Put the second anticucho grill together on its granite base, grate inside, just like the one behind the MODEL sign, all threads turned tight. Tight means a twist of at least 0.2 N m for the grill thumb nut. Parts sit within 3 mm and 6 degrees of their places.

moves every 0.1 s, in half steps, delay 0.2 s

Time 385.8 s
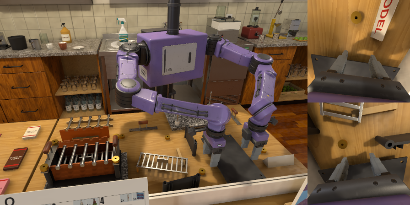C530 R556652396500600500482500598060e475585412 L600652405501600500518500402060e629582481

R507412507501486496500 L474414514499488506500
R503418508501480496500 L468418526499482506500e518458515
R501424510503476496500 L463426533499478506500e521464519
R500436512503470494500 L460436541497472506500
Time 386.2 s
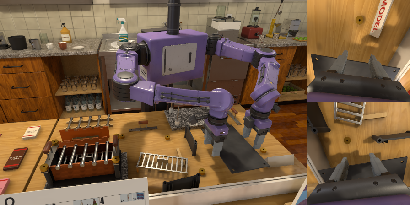C530 R555636396500600499476501597060e473576410 L598636407501600501524500403060e632573483

R500444514503466494500e488478498 L455444546497468506500
R500456516503462494500e488486498 L450456553497464508500
R499464518503460496500 L447464555497460508500
R501472520505458497500 L445472555497460506500
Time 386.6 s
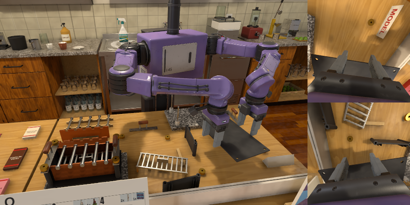C530 R554628397500600499461501592060e471571410 L594628414501600500539500408061e635568486

R503480523505458497500 L446478553497460506500
R502484525505458497500 L444482552497460506500e508476515
R504488527505458497500 L444486550497460506500e506480513
R504492529505458497500 L442488548495460505500e503482508
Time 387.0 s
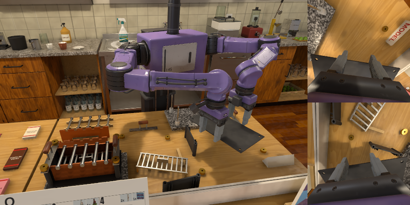C530 R552624398500600499437501578061e468568410 L586624426501600501563500422061e638561491

R506494529507458497500 L445490546495460503500e497478504
R506496531507458497500 L443492544495460503500e496476501
R507496533507458497500 L443492542495460503500e496476501
R507496535506458499500 L444492538493460503500e490476497
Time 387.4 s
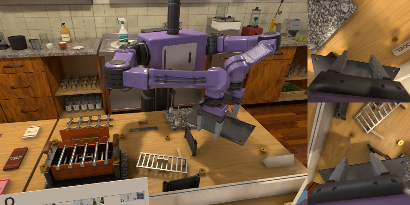C530 R551623400500600499422501563061e468567410 L579623435501600501578500438061e639558492

R507498537506460499500 L444494538493460503500
R506498539506460499500 L444494534493460503500
R506498541506460499500 L445494532495460503500
R506498541506462499500 L447494529496464501500e478474485
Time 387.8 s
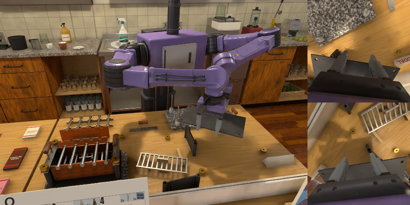C530 R551623403500600499409501542061e467566410 L569623444500600501591500459061e637553491

R506498541506464499500 L452494523494466501500e478478485
R505498537508470501500 L461494517494472501500e480482487
R505498535508476501500 L470494510494476501500e483482491
R504498531506482501500 L479494503494484499500e487486492
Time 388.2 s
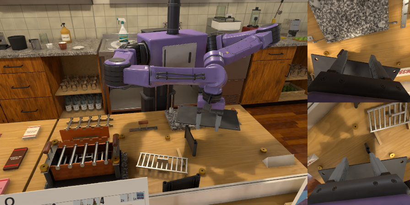C530 R552623408501600499402501519061e468564410 L560623452500600501598501482061e632548488

R502498527506486501500 L486496498494488499500
L491494493
hold
hold
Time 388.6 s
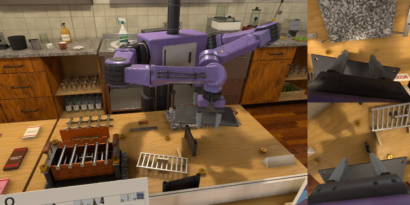C530 R552622410501600499401501511061e468564410 L557623454500600501599501489061e631546487

hold
B499500501
B492500507
B479500519
R501496522 B464499533
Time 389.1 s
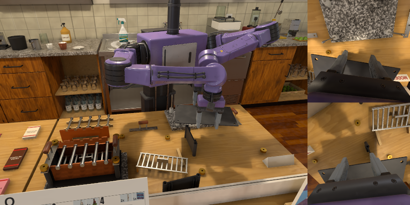C530 R553623411501600499400501509061e468564411 L556623455499600502600501491061e630546489

L500492498 B452498545
R500492529 B444497551
B441497553
B443497550
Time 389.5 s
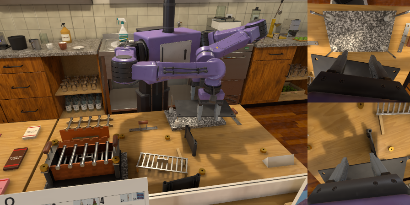C530 R558623433501600499400501497061e474564422 L556623477499600501600501503061e625546519

B450498544
B461499534
B475499522
R499502508
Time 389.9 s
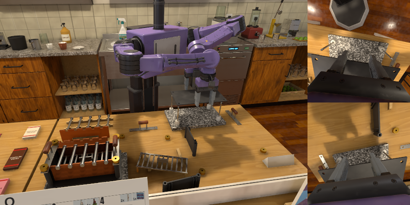C530 R559622458501600499401501484061e477564436 L551623502499600501599501517061e614546552

hold
L508498477
hold
hold
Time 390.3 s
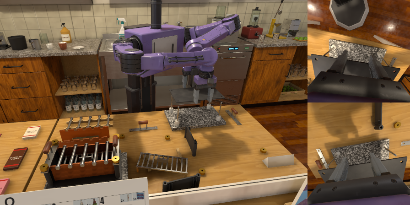C530 R559623460501600500402501482061e478564438 L551623503499600501598501518061e613546556

hold
R494498517
hold
hold
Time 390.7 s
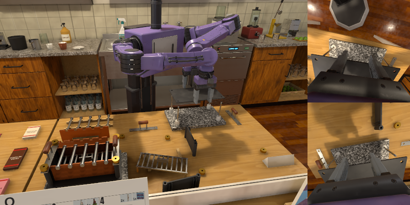C530 R559622461501600499402501482061e478564438 L550623504499600501598501518061e613546556

hold
hold
hold
hold
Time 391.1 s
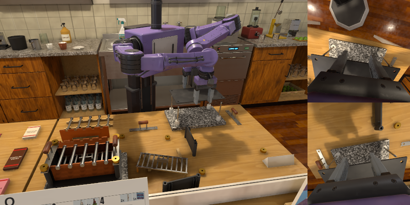C530 R559623460501600499402501482061e478564438 L550623504499600501598501518061e613546556

hold
hold
hold
R497502516 L507498485
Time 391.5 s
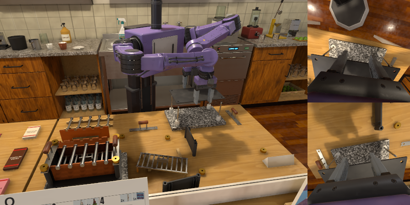C530 R559623460501600499402501482061e478564438 L551623504499600501598501518061e613546556

R499510513 L507504484
R498518510 L506512481
R498524510506498505500 L506518481494500499500
R497524512 L506518483
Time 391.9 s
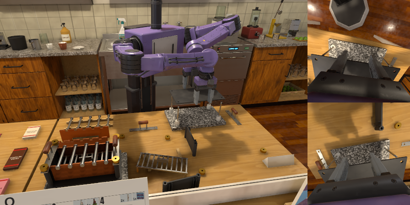C530 R559624460501600499402501482061e478564438 L551624504499600501598501518061e613546556

R496522514 L505516485
R497518516 L506512487495500498500
R495516515 L506512487
R495514515 L504512486
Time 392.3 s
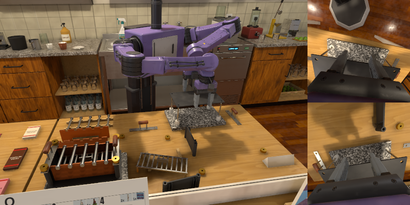C530 R559628459500600500402500482061e478566438 L551628503498600501598502518061e613548555

R495514515 L504512486
R495510515 L504508486
R497506516
R497502516 L506498487e504506502
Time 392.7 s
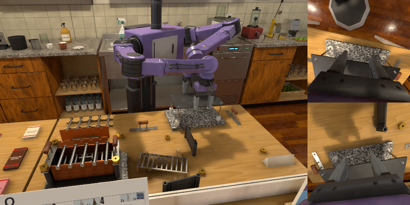C530 R559631459500600500402500482061e478568438 L551631503498600501598502518061e613550554

hold
hold
hold
hold
